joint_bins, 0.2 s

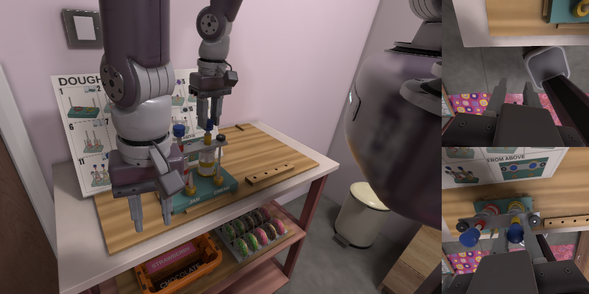R joints -14 38 30 88 0 22 35, 446 -90 206, 2 0 -100, -34 -94 -1, 30. L joints 0 31 50 93 -1 5 -36, 364 191 151, 1 0 -100, -60 -80 -1, 33. Torso joints 892. Base. Camera 148 371 438, 42 -76 -49, -85 -52 7

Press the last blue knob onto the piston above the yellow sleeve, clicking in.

128 128 128 128 128 128 128 0 128 128 128 128 128 128 128 88 128 128 128 128
